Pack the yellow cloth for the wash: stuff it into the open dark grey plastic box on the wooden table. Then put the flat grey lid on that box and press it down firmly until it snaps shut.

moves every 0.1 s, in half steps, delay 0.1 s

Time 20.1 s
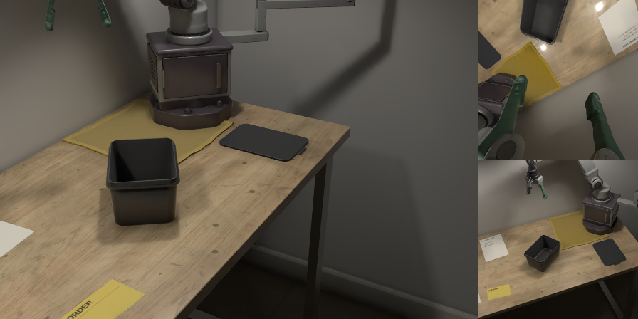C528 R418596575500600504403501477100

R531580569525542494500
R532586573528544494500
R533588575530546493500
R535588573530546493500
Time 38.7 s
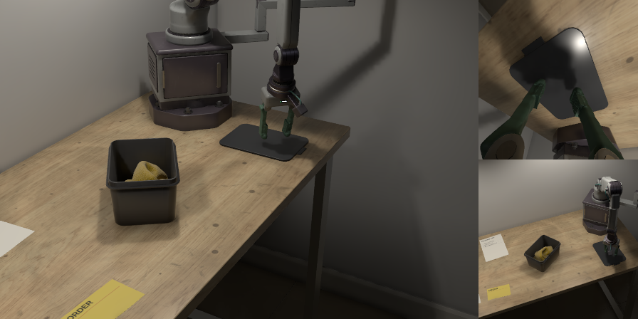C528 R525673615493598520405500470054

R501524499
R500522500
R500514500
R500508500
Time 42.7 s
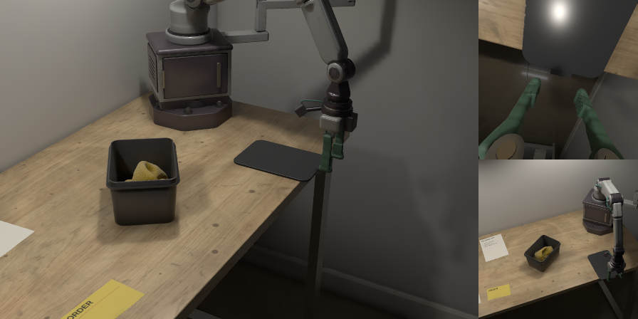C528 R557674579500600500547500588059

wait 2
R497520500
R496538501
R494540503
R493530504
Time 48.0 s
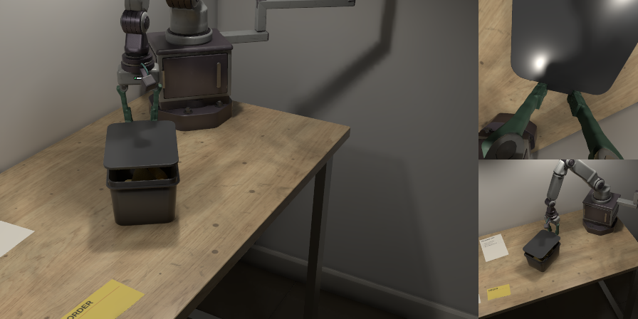C528 R448647571500600500401500485035

hold
R499516499
R500530497497502500500
R500530497
R500522500497500500500
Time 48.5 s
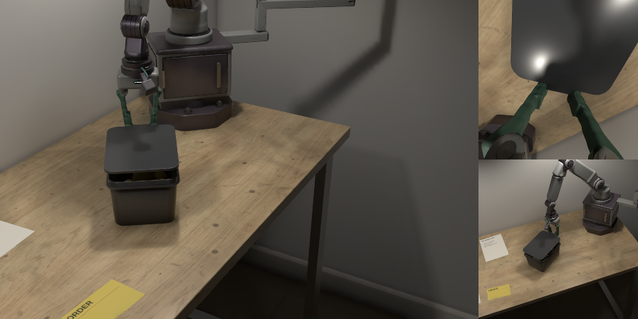C528 R448650571500600499401500485035

R500518500
R500518500
hold
R500504500
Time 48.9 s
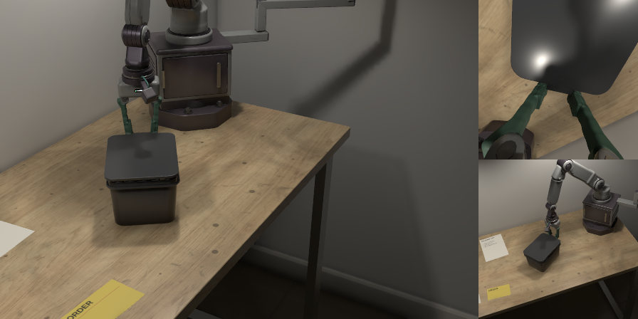C528 R448655571500600498401500485035

hold
hold
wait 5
R500500500500500500525
hold
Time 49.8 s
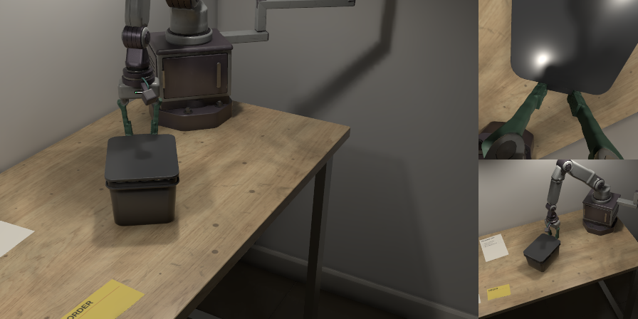C528 R448655571500600498401500485035

hold
hold
hold
hold
R500478506500500500540
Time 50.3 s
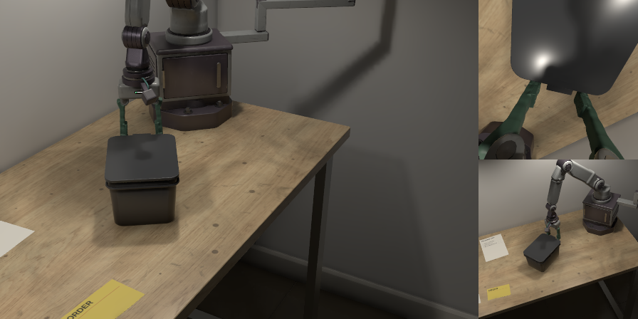C528 R448655571500600498401500485060

R500456506
R501454484
R507464456503500500500
R512480422
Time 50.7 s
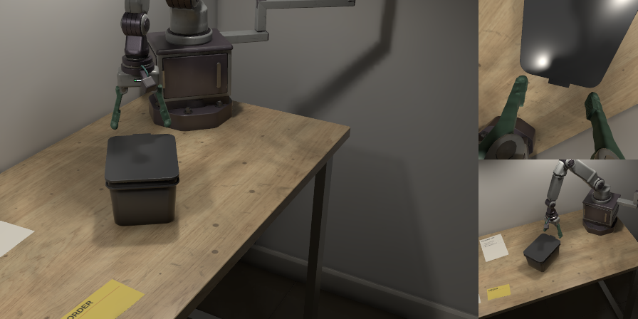C528 R448647569500600498401500486100

R516494401
R516502404
R513504418500500500500
R509512442
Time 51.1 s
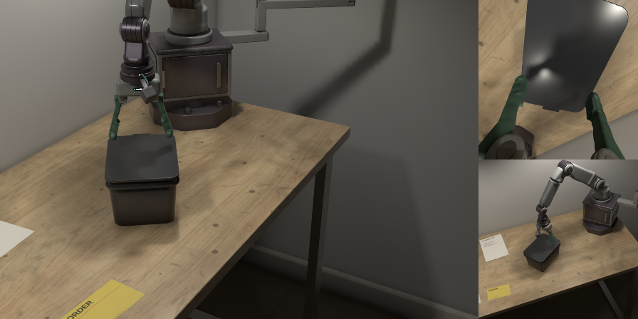C528 R451646550500600500401500485100

R505522463
R503528483
R500530494
R500524500500500500500
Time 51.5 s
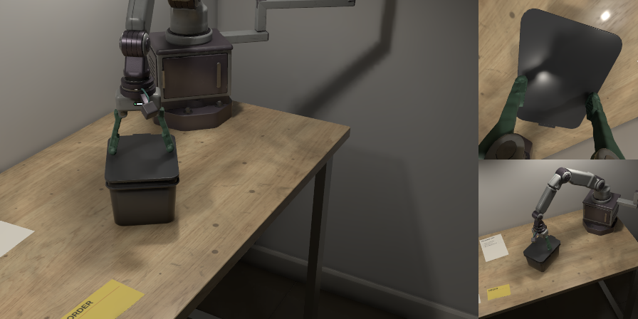C528 R452650543500600500401500485100

R500516500
R500520500
R500524500
hold
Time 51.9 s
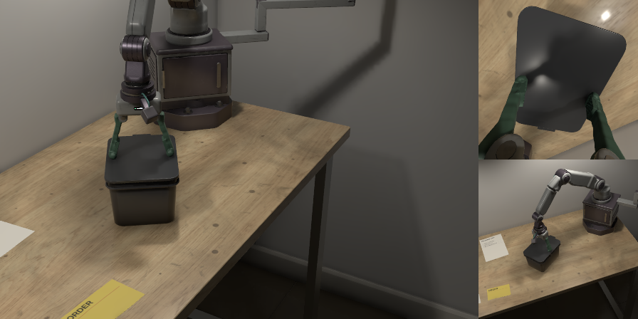C528 R452652543499600500401499486100

hold
R500500500
hold
hold
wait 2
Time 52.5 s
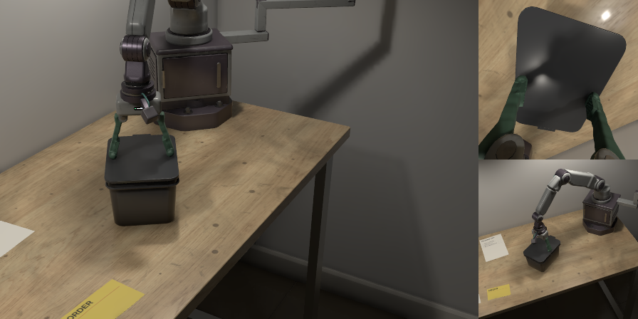C528 R452652542499600500401499485100

R500484500
R500464500
R500442500
R499428501
R499422501
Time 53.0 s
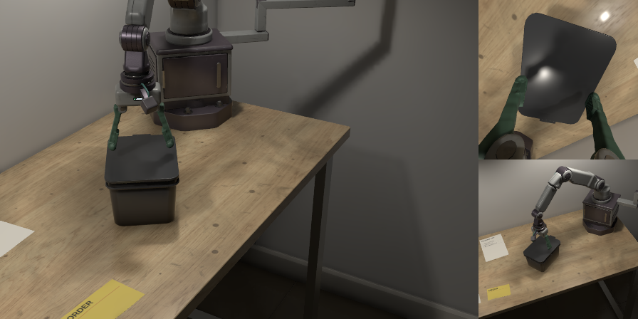C528 R452645542500600500401500486100

R500428500
R501444501
R501462501
R500480500
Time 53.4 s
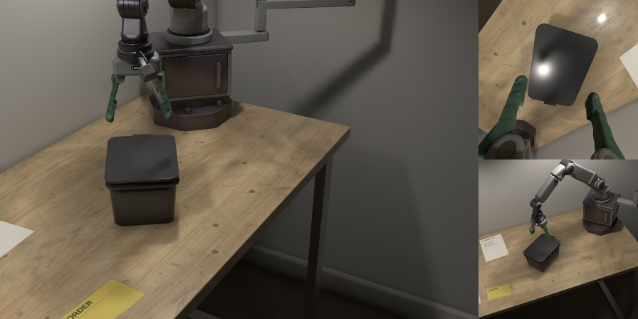C528 R452630543500600500401500486100

hold
hold
R500500500
hold
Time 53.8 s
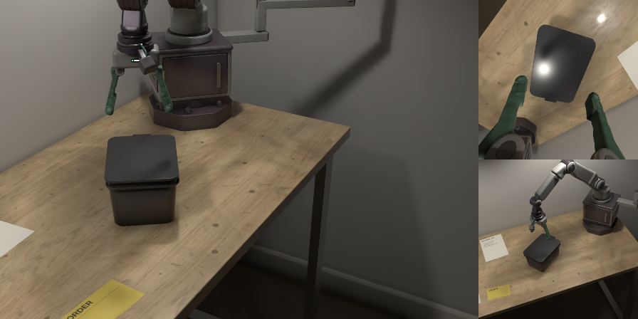C528 R452627543500600500401500486100

hold
hold
hold
hold
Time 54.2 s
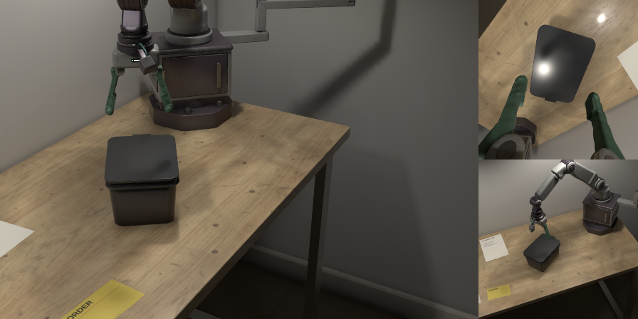C528 R452627543500600500401500486100

hold
hold
hold
hold
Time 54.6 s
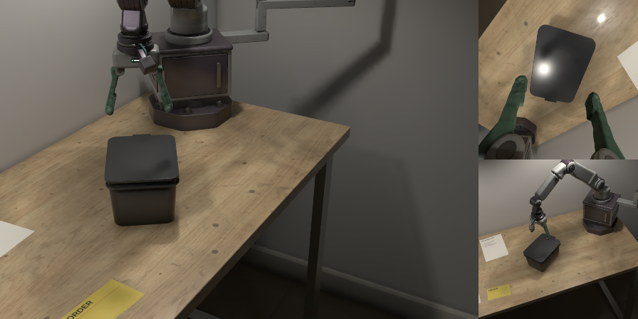C528 R452627543500600500401500486100

done
